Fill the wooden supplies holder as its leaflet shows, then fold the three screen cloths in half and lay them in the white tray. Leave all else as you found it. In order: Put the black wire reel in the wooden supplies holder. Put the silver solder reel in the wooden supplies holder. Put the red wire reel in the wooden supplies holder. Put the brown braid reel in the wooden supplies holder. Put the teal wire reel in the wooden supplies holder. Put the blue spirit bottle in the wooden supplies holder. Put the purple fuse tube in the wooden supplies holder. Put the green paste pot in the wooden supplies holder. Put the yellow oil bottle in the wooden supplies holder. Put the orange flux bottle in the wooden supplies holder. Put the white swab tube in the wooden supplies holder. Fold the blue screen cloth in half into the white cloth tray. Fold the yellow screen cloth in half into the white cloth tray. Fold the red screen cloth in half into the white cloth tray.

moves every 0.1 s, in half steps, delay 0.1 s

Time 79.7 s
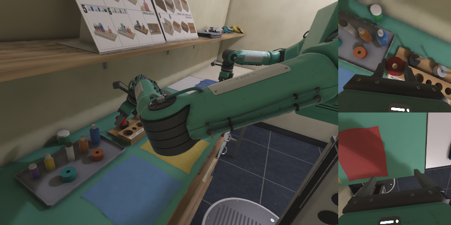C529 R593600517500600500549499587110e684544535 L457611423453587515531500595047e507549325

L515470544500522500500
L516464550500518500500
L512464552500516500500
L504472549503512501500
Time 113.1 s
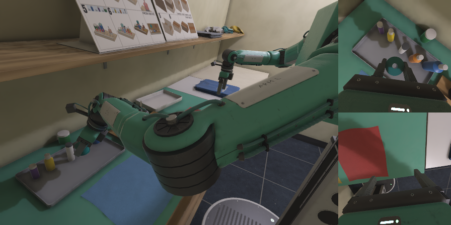C529 R593600517500600501549499587110e684544535 L433616379450586503505500600047e511546302

L543494566502518499500
L541494567502518499500
L540494565500518500500
L543494566500518500500e489502534
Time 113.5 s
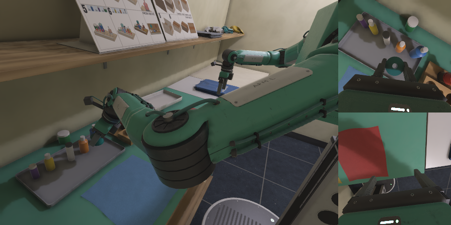C529 R593600517500600500549499587110e684544535 L441615391451586508517500599047e510547306

L542494565500518500500
L543494566500518500500
L540494565500518500500
L540492565502518499500
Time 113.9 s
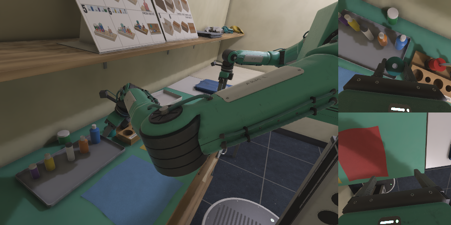C529 R593600517500600500549499587110e684544535 L450614406452587515531500595047e508548312

L537486564502516499500
L533480564500514500500
L526470563500512500500
L519462562500512500500
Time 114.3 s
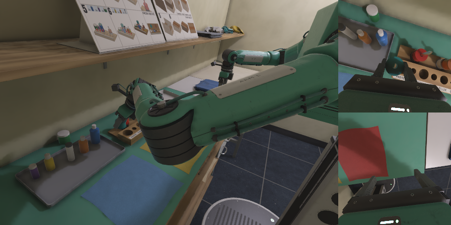C529 R593600517500600501549499587110e684544535 L458612420455587521542500591047e507549320

L515458559500510500500
L511462554500508500500
L500470550501506502500
L492480545500504500500
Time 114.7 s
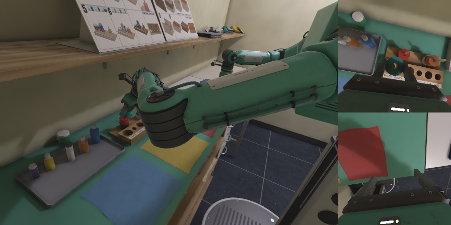C529 R593601517500600500549499587110e684544535 L461605433456587524548500588047e505547329

L484490538
L477494532
L479498527
L483498521
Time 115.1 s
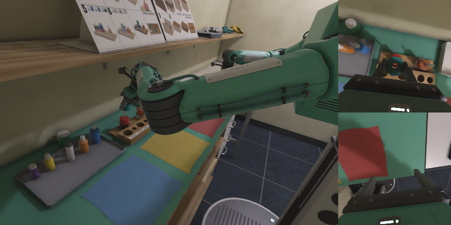C529 R593601517500600500549499587110e684544535 L458602442457587524550500587047e505546338

L489498514
L491498510
L495498504
hold
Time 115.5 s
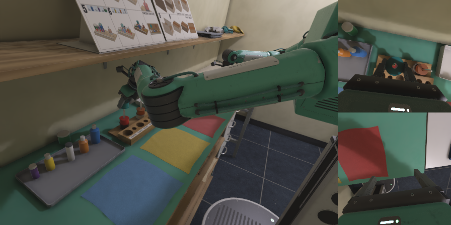C529 R593601517500600500549499587110e684544535 L455603446457587525550500587047e505546343

hold
hold
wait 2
L500498496
hold
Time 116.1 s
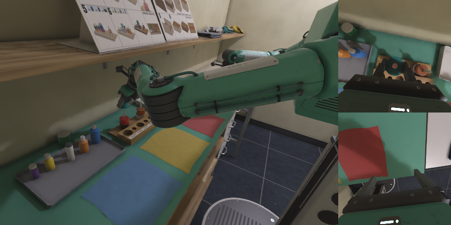C529 R593601517500600500549499587110e684544535 L455603446457587525550500587047e505546343

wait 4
L501500497
L501502497
L501504497
L501504497
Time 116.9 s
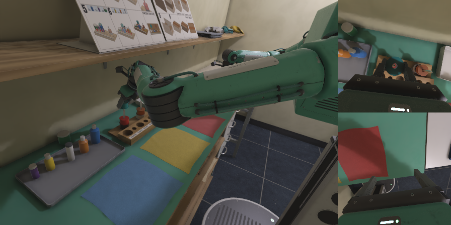C529 R593601517500600500549499587110e684544535 L454603446457587524550500587047e505546343

L503504497
L503506497
L501508497
L501508497
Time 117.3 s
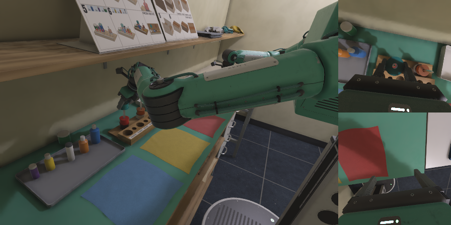C529 R593601517500600500549499587110e684544535 L455605446457587524550500587047e505547343

L501508497
L501510497
L501510497
L501510497
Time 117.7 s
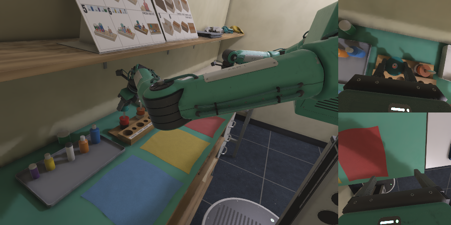C529 R593601517500600500549499587110e684544535 L454607446457587525550500587047e506548343

L502508499
L502508499
L501508497
L501508497503502501500
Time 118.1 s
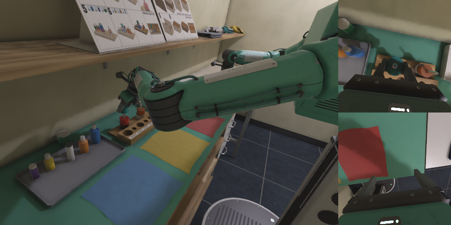C529 R593601517500600500549499587110e684544535 L454609446457587524550500587047e506549344

L501508497
L503510497
L503510497
L501510497
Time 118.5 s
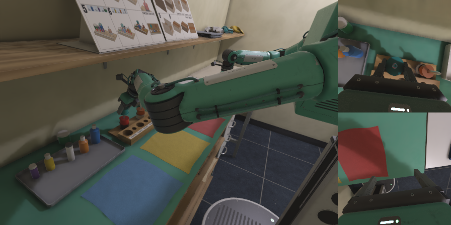C529 R593601517500600500549499587110e684544535 L454612446457586526550500586047e506550343

L501508497
L501510497
L501510497
L501510497
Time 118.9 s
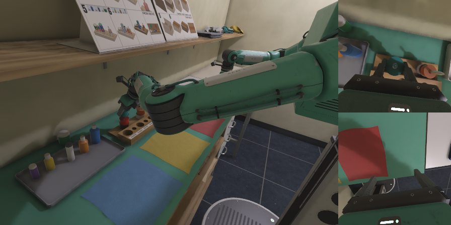C529 R593601517500600500549499587110e684544535 L455614446457586526550500586047e507551344

L501508497
L501506497
L501506497
L501506497
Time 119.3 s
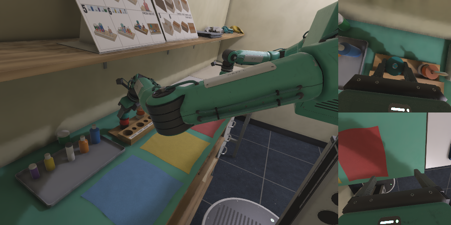C529 R593601517500600500549499587110e684544535 L454616446457586526550500586047e507552344

L501504497
L501502497
L501502497
hold
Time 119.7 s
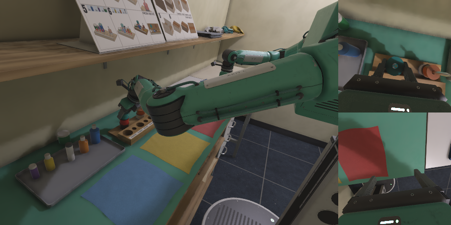C529 R593601517500600500549499587110e684544535 L455618446457586526550500586047e508552345

hold
hold
L501498497500500500513
hold
hold
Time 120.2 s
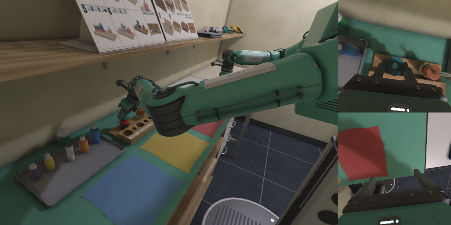C529 R593601517500600500549499587110e684544535 L454618446457586526550500586054e508553345

hold
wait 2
L506496495
L510494493
L515490489
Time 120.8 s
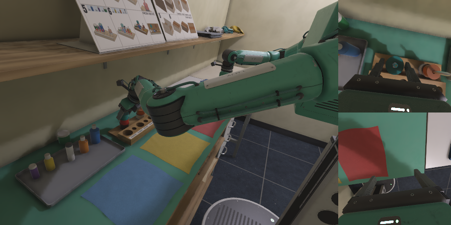C529 R593601517500600500549499587110e684544535 L455618445457586526550500586060e508553344

L520486487
L526484484
L529482482
L531478477500498500500
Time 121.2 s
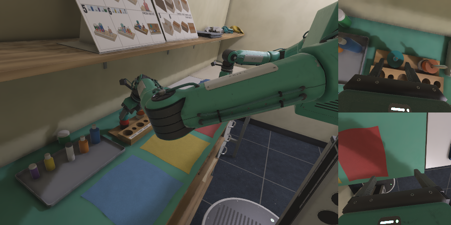C529 R593601517500600500549499587110e684544535 L459615443456586526550500586060e507552341

L530478474
L512482464500498500500
L496488456499496498500
L473492444499494498500
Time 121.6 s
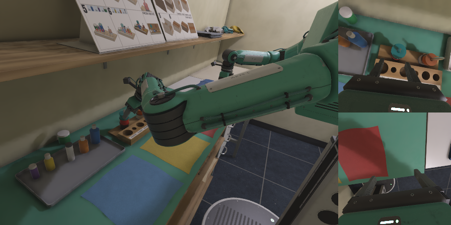C529 R593601517500600500549499587110e684544535 L463611437456586525549500587060e507551334

L461494436500494500500
L451496430500494500500
L451496430500494500500
L449496431500494500500
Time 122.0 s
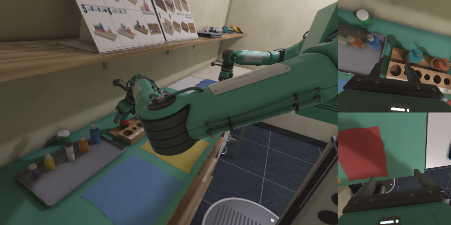C529 R593601517500600500549499587110e684544535 L455611424455587523545500589060e506549325

L452498436500494500500
L451500454
L448502471
L448502486
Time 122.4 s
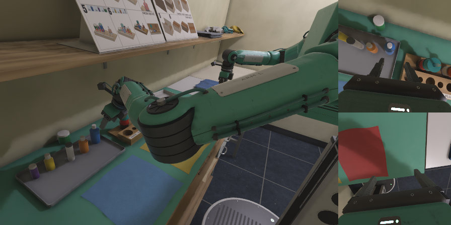C529 R593600517500600501549499587110e684544535 L444611413455587521542500591060e507547318

L452504495
L459506501
L464506503
L472506506501498502500
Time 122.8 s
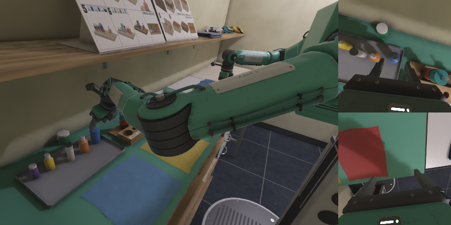C529 R593601517500600500549499587110e684544535 L434612413455587521542500591060e506547322

L479506507
L485506505
L489504505
hold
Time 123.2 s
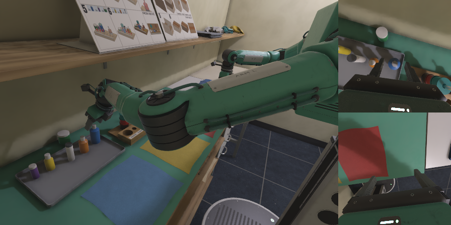C529 R593600517500600500549499587110e684544535 L430614414454587521542500591060e506547326

hold
L501498497
hold
hold
L502504499
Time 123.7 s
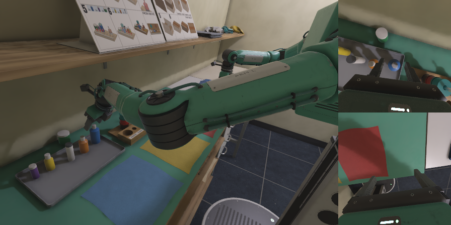C529 R593600517500600500549499587110e684544535 L429614415454586521542500591060e506547327

L502510499
L502518499
L501522497500502500500e500504515
L501526497
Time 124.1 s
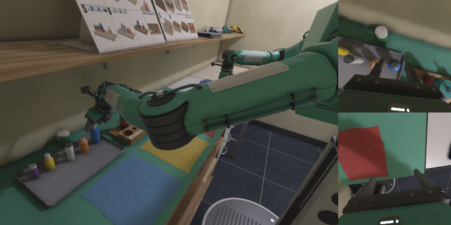C529 R593600517500600500549499587110e684544535 L429617415454587521542500591060e506548328

L499524498
L502522499
L502514499
L501508497
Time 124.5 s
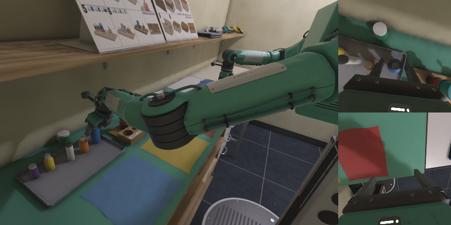C529 R593601517500600500549499587110e684544535 L429622415455587521542500591060e506550330

hold
L502498499
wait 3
L502496499
hold
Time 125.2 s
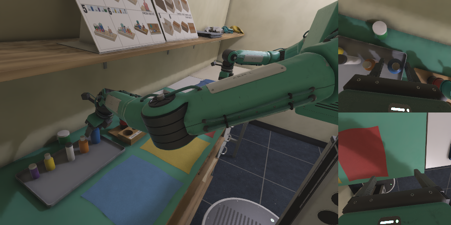C529 R593601517500600500549499587110e684544535 L429623415455587521542500591060e507550330

hold
L502498499
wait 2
L501498497500500500495
hold
L502498499500500500495
